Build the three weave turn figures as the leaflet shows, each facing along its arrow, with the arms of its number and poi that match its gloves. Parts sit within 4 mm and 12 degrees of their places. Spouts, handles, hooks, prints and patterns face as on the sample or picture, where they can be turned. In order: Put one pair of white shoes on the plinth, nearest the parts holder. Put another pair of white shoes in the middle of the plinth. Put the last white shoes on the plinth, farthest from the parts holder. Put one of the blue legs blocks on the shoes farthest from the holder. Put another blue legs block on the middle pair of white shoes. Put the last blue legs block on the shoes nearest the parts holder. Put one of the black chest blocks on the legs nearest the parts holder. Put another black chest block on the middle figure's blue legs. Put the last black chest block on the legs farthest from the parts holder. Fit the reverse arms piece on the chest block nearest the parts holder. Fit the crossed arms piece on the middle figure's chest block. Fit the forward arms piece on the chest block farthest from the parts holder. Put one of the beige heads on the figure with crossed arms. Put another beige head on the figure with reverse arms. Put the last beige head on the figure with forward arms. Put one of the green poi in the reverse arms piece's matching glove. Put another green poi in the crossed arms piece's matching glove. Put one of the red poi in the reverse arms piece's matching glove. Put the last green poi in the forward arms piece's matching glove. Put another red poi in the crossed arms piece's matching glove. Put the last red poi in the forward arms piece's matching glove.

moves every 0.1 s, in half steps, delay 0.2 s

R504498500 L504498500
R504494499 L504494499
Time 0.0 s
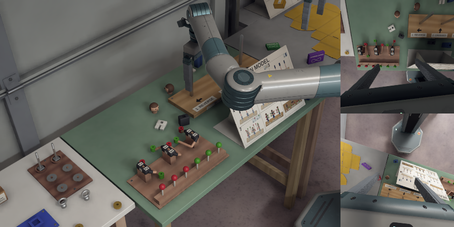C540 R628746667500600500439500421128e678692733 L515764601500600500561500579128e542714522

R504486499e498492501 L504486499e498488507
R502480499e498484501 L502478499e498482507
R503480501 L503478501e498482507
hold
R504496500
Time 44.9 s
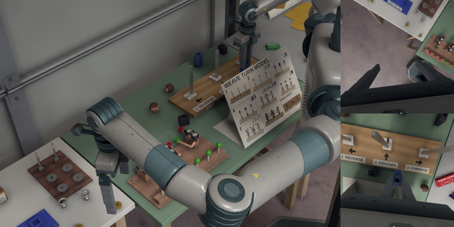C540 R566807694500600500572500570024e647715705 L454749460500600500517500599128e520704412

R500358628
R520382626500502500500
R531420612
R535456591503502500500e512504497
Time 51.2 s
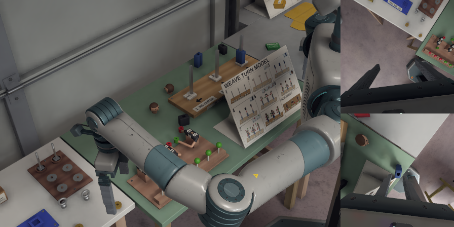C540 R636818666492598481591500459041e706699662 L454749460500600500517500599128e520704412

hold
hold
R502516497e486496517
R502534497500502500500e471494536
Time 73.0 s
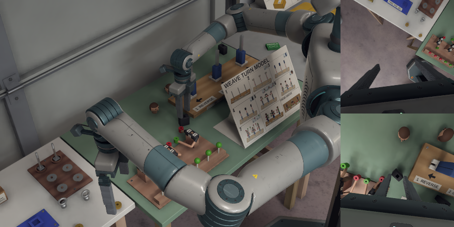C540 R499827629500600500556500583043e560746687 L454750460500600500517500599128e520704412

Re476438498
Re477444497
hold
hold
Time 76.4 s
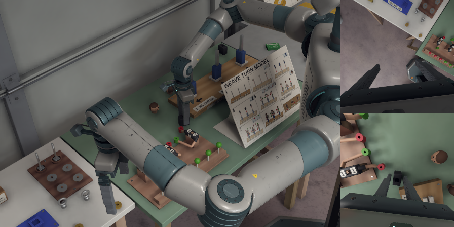C540 R499836629500600500466500594043e555737685 L454749460500600500517500599128e520704412

hold
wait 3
R502494501
R502486501
R502464504500502500500
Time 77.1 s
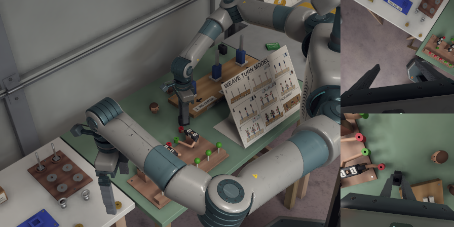C540 R499836629500600500466500594026e555737685 L454749460500600500517500599128e520704412

R504440508500508500500
R507406526500520500500e520450523
R512378546500536500500e535432536
R520356575500558500500
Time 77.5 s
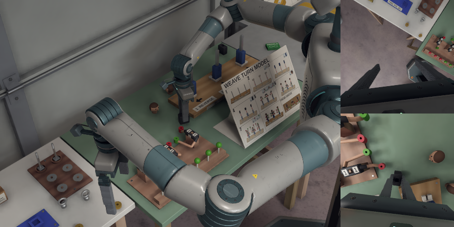C540 R499831630500600500469500595026e557733687 L453749460500600500517500599128e520704412

R526344595500578500500
R530340613500592500500
R531342625500600497500
R531358625500602497500
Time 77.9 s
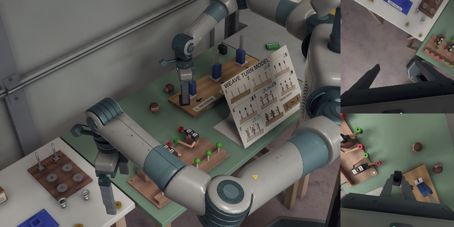C540 R501809641499600500499500600026e568721696 L453749460500600500517500599128e520704412

R532380620500600497500e581454534
R527418604501586498500
R522456584500570500500
R515490558500548500500
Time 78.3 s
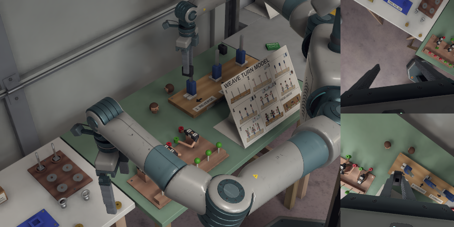C540 R505789658500600499546501589026e579715701 L454749460500600500517500599128e520704412

R508510535500528500500
R505516517
hold
R503506500
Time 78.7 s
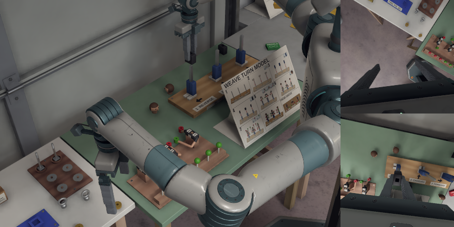C540 R508785670500600499571501570026e586714704 L454749460500600500517500599128e520704412

hold
hold
hold
R503508500502502501500
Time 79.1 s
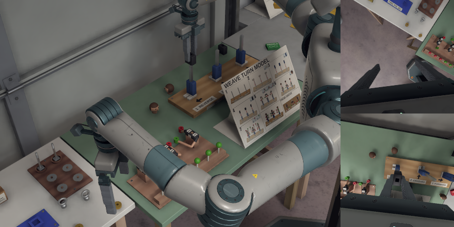C540 R508787670500600499573500569026e587714704 L454749460500600500517500599128e520704412

R501520498
R503530500
R503538500
R503554500
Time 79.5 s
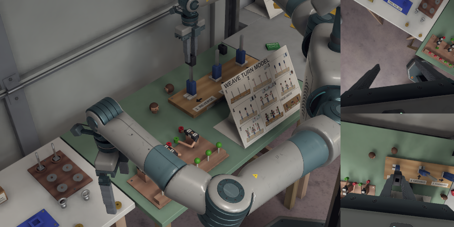C540 R508789670500600500573500568026e587715704 L454749460500600500517500599128e520704412

R501570498
R501580498
R501580498
R503570500
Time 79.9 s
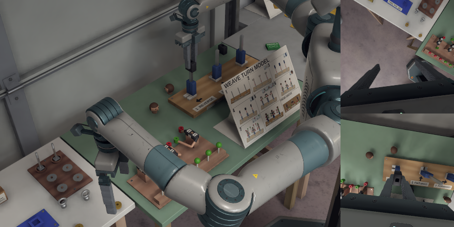C540 R508799670500600500573500568026e586719703 L454749460500600500517500599128e520704412

R503554500e488514496
R503536500
R501522498500500500512
hold
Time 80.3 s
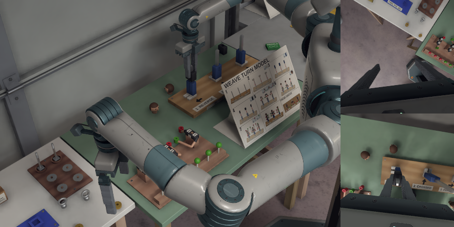C540 R508809670500600500573500568026e585722703 L454749460500600500517500599128e520704412

hold
hold
hold
hold
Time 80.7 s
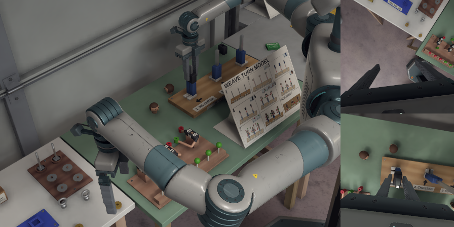C540 R508811670500600500573500568038e584722703 L454749460500600500517500599128e520704412

R503494500
R503488500
R503470500
R503450500
R503422500
R506404499
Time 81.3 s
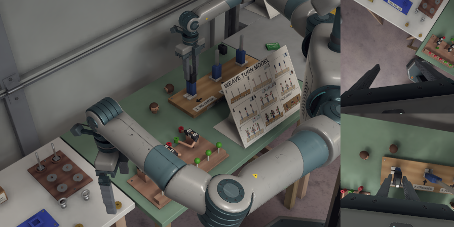C540 R508808670500600500573500568038e585721703 L454749460500600500517500599128e520704412

R515400497
R532414495
R562452490501502498500
R591496488501504498521
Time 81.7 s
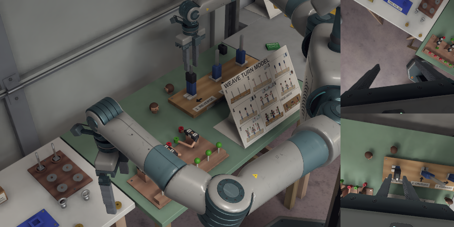C540 R509795670500600500573500568038e588717704 L454749460500600500517500599128e520704412

R621544484500504500500
R640582481500504500500e602524520
R651608480498504499500e607524516
R650620479498504499500
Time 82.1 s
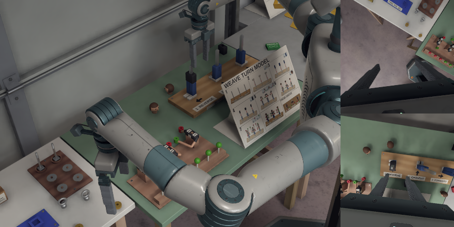C540 R520793669500600501574500567059e596717706 L453749460500600500517500599128e520704412

R631622479498504499500
R606616482
R574600487
R545580492
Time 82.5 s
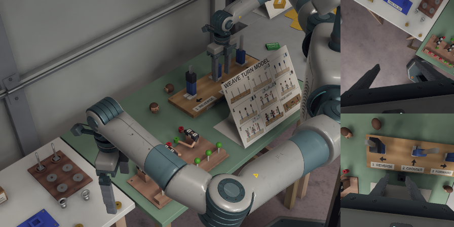C540 R543811666500600500576500565059e613721708 L454749460500600500517500599128e520704412

R524556496
R510532497
R504514498
hold
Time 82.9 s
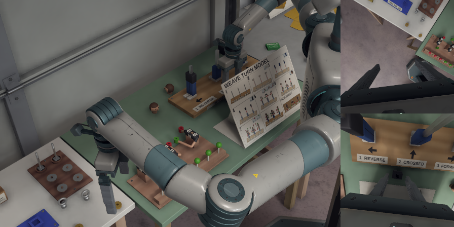C540 R552826664500600500576500565059e616725708 L454749460500600500517500599128e520704412

hold
hold
R502514497499504502500
R502530497
R504544495500504503500
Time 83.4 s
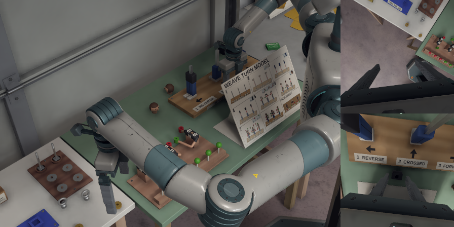C540 R552827664500600500576500565059e616725708 L454749460500600500517500599128e520704412

R502548497
R501542498502502501500
R501532498
hold
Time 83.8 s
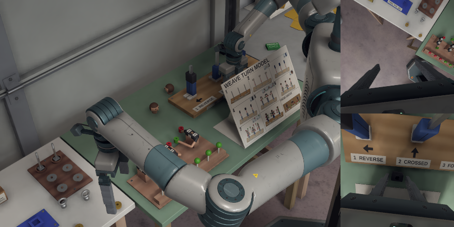C540 R552833664499600500577501564059e614727708 L454749460500600500517500599128e520704412

hold
hold
R503500500500500500473
hold
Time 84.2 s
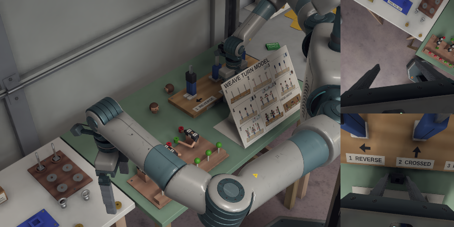C540 R552837664499600500578500563059e612728708 L454749460500600500517500599128e520704412

hold
hold
hold
hold
R501494498
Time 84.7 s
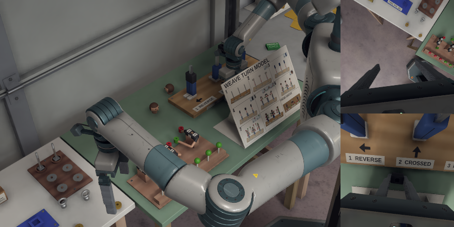C540 R552837664499600500578500563042e612728708 L454749460500600500517500599128e520704412

R501486498
R500466500
R500440503
R497406510
R493378522500498500500
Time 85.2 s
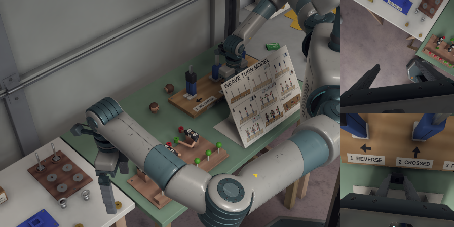C540 R552833664500600500578500563042e614727708 L453749460500600500517500599128e520704412

R484356546
R475344570500496500500
R466340593498494499500
R460340608498494499500
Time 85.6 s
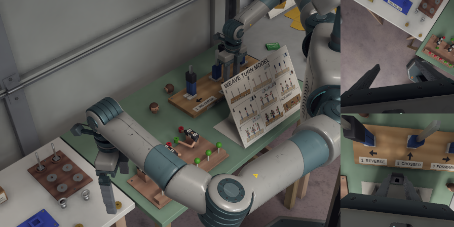C540 R550813670499600500577501564042e622721709 L454749460500600500517500599128e520704412

R456354616500494497500
R456376616501494498500
R461416600501494498500
R469454580
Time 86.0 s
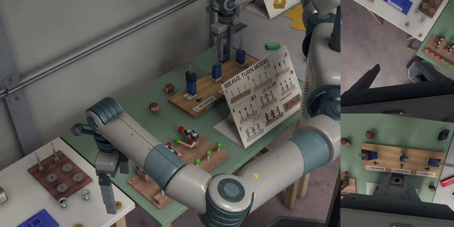C540 R543790687500600499575500566042e626718709 L454749460500600500517500599128e520704412

R479488555502496501500
R488508534502498501500
R496514517
hold
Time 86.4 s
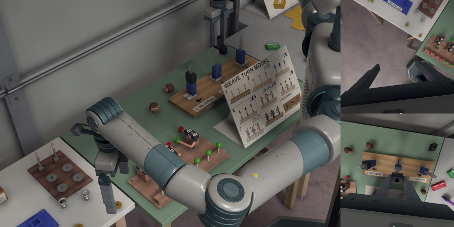C540 R539785697500600499573500568042e624717709 L453749461500600500517500599128e520704412

R502504501
hold
R501500498
hold
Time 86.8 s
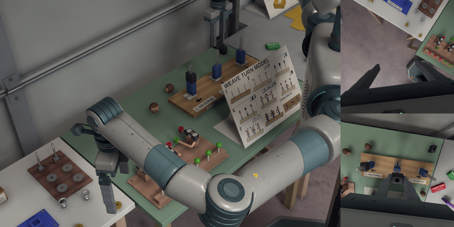C540 R538787699500600500573500568042e623718709 L454749460500600500517500599128e520704412

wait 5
R501508496
R501518496
R501530496
R501538498
R501556498
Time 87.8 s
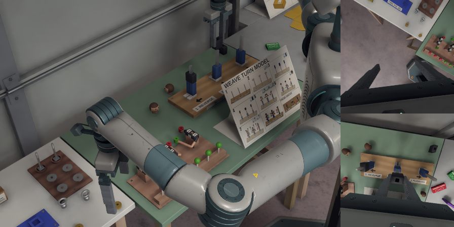C540 R538789698500600500573500568042e623718709 L454749460500600500517500599128e520704412

R501570498
R501580498
R501578498
R501566498
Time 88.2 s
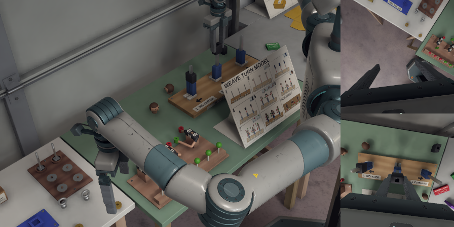C540 R538796699500600500573500568042e622719709 L454749460500600500517500599128e520704412

R501552498
R501536498
R501522498500500500512
R501510498
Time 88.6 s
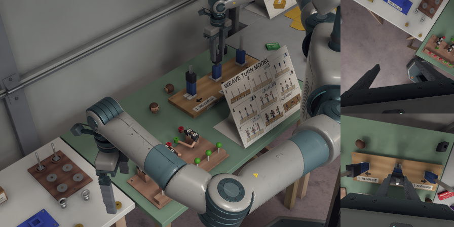C540 R538808699500600500573500568042e621721709 L454749461500600500517500599128e520704412

hold
hold
hold
hold
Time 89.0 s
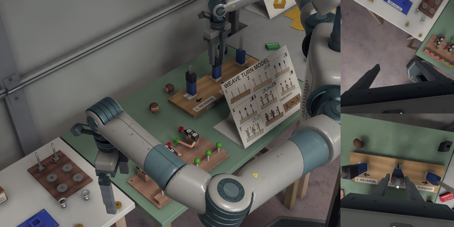C540 R538811698500600500573500568054e620721709 L454749460500600500517500599128e520704412

R501490498
R501478498
R501448498
R503418500500498500500
R503396502500496500500
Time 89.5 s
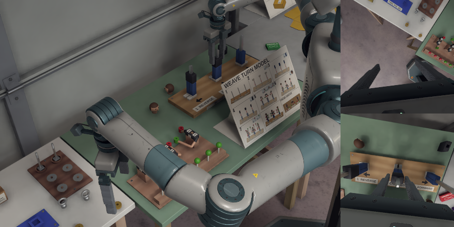C540 R538808698500600500573500568054e621721709 L454749460500600500517500599128e520704412

R504390511500492500500
R509410530500478500500
R514438557500462500500
R520470590500438500500
